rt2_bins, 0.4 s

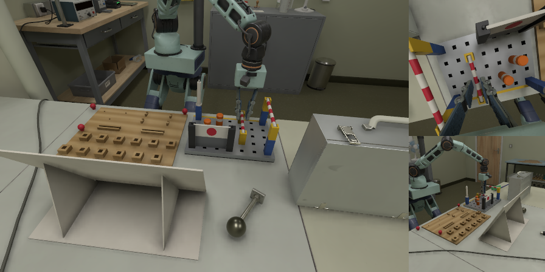R 405 454 103, 0 0 -100, 16 -99 0, 22. Base. Camera 1093 473 533, -76 -18 -63, -26 97 3

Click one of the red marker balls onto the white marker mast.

0 83 91 149 128 128 144 214 128 128 128
